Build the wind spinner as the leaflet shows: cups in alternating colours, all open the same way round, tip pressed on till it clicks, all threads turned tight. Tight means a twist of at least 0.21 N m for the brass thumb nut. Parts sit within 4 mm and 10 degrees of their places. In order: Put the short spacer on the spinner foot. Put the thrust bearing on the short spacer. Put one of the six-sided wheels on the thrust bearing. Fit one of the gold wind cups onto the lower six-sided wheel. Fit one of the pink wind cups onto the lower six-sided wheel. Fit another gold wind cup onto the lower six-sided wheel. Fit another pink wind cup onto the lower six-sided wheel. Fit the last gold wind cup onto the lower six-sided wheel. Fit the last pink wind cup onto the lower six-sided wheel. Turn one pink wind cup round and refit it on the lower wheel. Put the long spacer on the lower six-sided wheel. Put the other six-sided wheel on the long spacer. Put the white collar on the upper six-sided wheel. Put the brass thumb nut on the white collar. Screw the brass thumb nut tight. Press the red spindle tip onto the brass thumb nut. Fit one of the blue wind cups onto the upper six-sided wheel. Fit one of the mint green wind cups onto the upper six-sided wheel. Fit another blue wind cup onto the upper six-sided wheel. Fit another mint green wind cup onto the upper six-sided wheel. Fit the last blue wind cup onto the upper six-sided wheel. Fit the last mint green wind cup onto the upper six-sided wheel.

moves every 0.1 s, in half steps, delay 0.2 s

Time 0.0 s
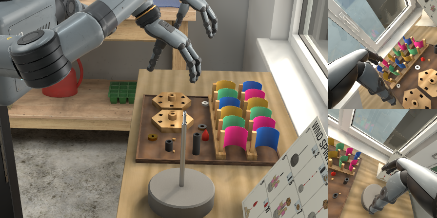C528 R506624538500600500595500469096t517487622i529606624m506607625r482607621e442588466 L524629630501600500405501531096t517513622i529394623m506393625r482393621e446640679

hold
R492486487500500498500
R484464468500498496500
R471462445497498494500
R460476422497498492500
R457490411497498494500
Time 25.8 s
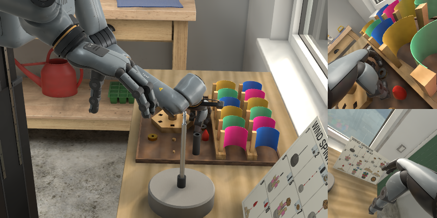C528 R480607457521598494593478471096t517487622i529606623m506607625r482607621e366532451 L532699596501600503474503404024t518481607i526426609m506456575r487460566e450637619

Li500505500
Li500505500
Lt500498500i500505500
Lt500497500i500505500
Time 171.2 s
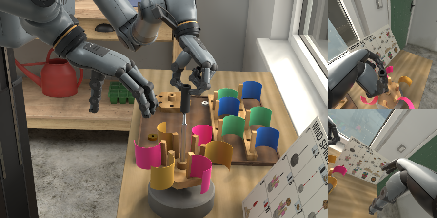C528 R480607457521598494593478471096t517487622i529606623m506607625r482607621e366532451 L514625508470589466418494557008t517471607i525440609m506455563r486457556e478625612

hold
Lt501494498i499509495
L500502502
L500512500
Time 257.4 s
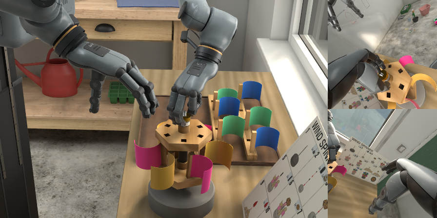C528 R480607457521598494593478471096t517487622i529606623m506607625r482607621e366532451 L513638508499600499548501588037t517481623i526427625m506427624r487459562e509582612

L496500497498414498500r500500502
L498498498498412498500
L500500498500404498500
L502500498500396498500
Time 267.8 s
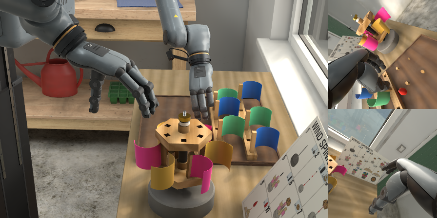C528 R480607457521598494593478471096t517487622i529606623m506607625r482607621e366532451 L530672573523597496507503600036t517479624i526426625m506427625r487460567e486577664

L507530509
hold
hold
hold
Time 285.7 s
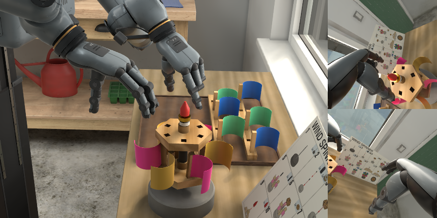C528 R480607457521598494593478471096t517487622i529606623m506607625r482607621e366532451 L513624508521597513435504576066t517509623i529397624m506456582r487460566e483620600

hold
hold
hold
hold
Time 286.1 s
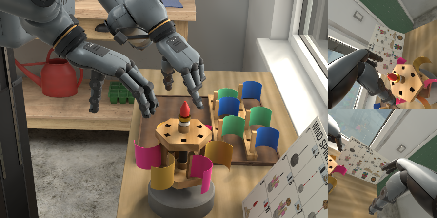C528 R480607457521598494593478471096t517487622i529606623m506607625r482607621e366532451 L513624508521597513435504576071t517513622i529395624m506456575r487460566e483620600

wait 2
L509492527498504502500t500490502i499504501
L521486554497508504500t500485502i499509501
L527502575495508505500t500484501i499510500
L531524587495508507500t500489500i499507499
L531538589497510506500t500490500
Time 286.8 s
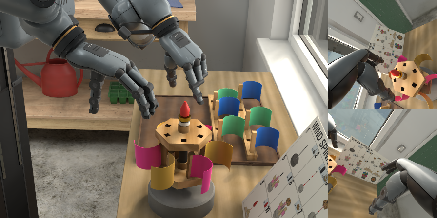C528 R480607456521598494593478471096t517487622i529606623m506607625r482607621e366532451 L515623513520597511437504577058t517504624i528403626m506456575r487460566e483621606

L531542585497510504500t500487500i500506499
L531544585497508504500t500487500i499509500
L531546585497506504500t500490500i499510500
L531546585497506506500t500493500i499511500
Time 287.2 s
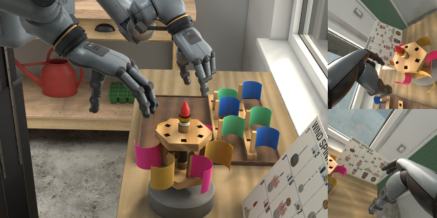C528 R480607457521598494593478471096t517487622i529606623m506607625r482607621e366532451 L522630533517598506443505582038t517489624i527412625m506456575r487460566e477624626

L531546585497508506500t500494500i499512500
L530546583497508504500t500494500i499512500
L530544583497508504500t500495499i499508499m500500499
L533544585497508506500t500500499i500503500m500500499
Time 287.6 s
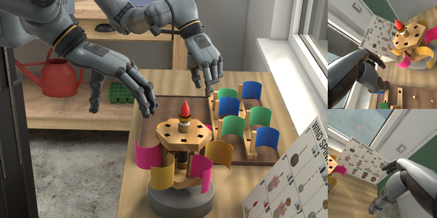C528 R480607457521598494593478471096t517487622i529606623m506607625r482607621e366532451 L528639549513599503447504584022t517478624i526424625m506456575r487460566e468623644

L533546585497508506500t500498499i499505499
L531546585497508504500t501491498i499512497m500500498r500500498
L531546585497508504500t500501501i500501500m500500501r500500501
L531546585497508506500t500502501i501496501m500500501r500500501
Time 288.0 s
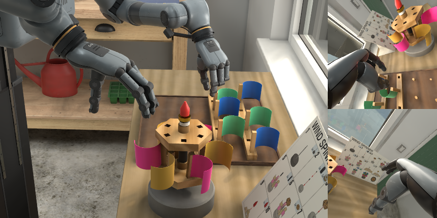C528 R480607457521598494593478471096t517487622i529606623m506607625r482607621e366532451 L535650570509600499453505588012t517474623i525434625m506456574r487460566e461617657

L531546585499508506500
L532544583499510506500
L530542581497508506500i500499500
L525536570497506504500
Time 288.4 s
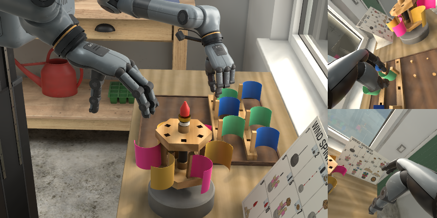C528 R480607457521598494593478471096t517487622i529606623m506607625r482607621e366532451 L541659586505600496458505591010t517473623i525436625m506456575r487460567e459612664

L518528552498506502500
L511514527500504502500
hold
hold
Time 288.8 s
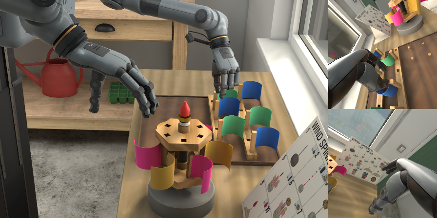C528 R480607457521598494593478471096t517487622i529606623m506607625r482607621e366532451 L547669604501600494464506593011t517473624i525435625m506456575r487460567e460609665

hold
hold
hold
L498502502
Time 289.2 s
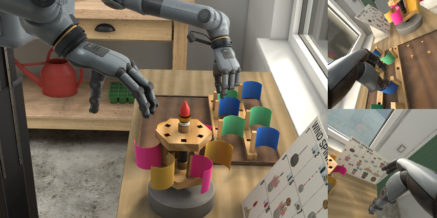C528 R480607457521598494593478471096t517487622i529606623m506607625r482607621e366532451 L548669605500600494464505593011t517473624i525435625m506456575r487460567e461609665

hold
hold
hold
L494516499
L488532499498498500500
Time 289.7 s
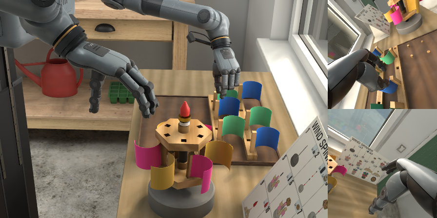C528 R480607457521598494593478471096t517487622i529606623m506607625r482607621e366532451 L548669605500600494464505593011t517473624i525435625m506456575r487460567e461609665

L490536501
L496532500t500497500i500502500
L498532498t500495500i500505500
L500528500
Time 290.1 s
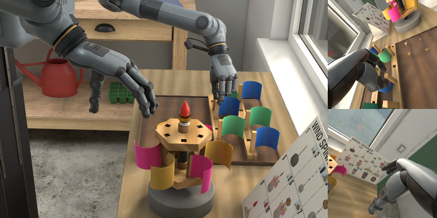C528 R480607457521598494593478471096t517487622i529606623m506607625r482607621e366532451 L546676605500600493463506593011t517473624i525435625m506456575r487460567e459611664

L500516500t500496500i500505500
Lt500496500i500505500
Lt500496500i500505500
Lt499500500i500502500
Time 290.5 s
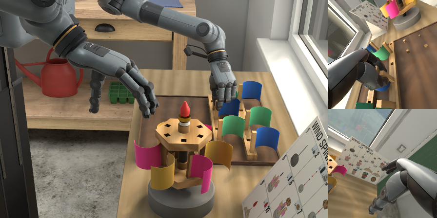C528 R480607457521598494593478471096t517487622i529606623m506607625r482607621e366532451 L546681605500600493464506593003t517468624i525440625m506456575r487460567e459613662

Lt500494498i499507497m500500499r500500499
Lt502487495i499513494m500500497r500500497
Lt503482493i499517492
L500496500t503483494m500500497r500500497
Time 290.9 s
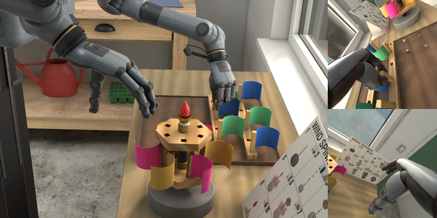C528 R480607457521598494593478471096t517487622i529606623m506607625r482607621e366532451 L546681605500600493463506593000t516466623i524443625m506456574r487460566e459613662

L500492500m500500497r500500497
L500490500m500500497r500500497
L498488500m500500497r500500497
L498482500
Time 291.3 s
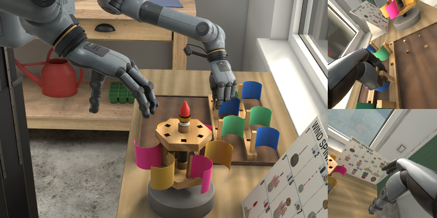C528 R480607457521598494593478471096t517487622i529606623m506607625r482607621e366532451 L546680605500600493463506593000t516465623i524444624m506456570r487460562e459613662

L500474500m500500497r500499497
L500464500
L497458494500502500500m500500497r500499498
L492450465500508500500
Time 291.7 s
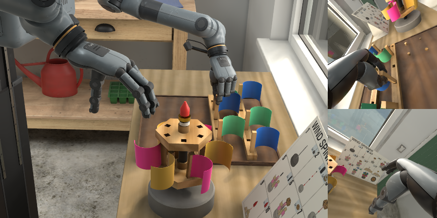C528 R480607457521598494593478471096t517487622i529606623m506607625r482607621e366532451 L546676605500600493463506593000t515465623i524444624m506456567r487459559e459612664

L486444437500514500500t505483494m500499498r500499499
L484444419500514500500
L483444409500514500500
L481446408500514500500
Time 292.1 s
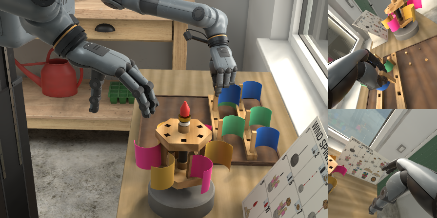C528 R480607457521598494593478471096t517487622i529606623m506607625r482607621e366532451 L544664595500600494470506595000t515465623i524444624m506455564r487458557e460609665

L479448410500512500500
L479448410500512500500
L481448408500514500500
L481448408500512500500
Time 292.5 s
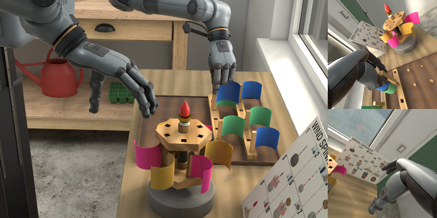C528 R480607457521598494593478471096t517487622i529606623m506607625r482607621e366532451 L539652575500600494479506598000t515465623i524444624m506455563r486458557e468610660

L481448408498512500500
L481448408498512498500
L479448410500512498500
L479448410500514500500
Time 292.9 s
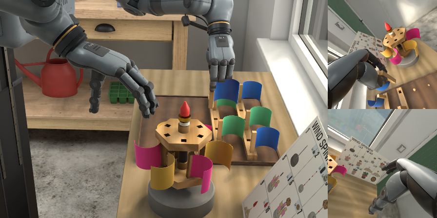C528 R480607457521598494593478471096t517487622i529606623m506607625r482607621e366532451 L535640554499600494489506599000t515465623i524444624m506455563r486458557e478610651

L481450410500514500500e546496428
L481450408500512500500
L480448406498512500500
L480452406498512498500t506483494
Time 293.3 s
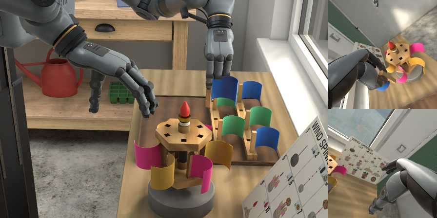C528 R480607457521598494593478471096t517487622i529606623m506607625r482607621e366532451 L530629534499600495499505600000t515465623i524444624m506455563r486458557e489609636

L478462406500514498500
L478484406500516498500
L481510410498514498500
L487536439498510500500
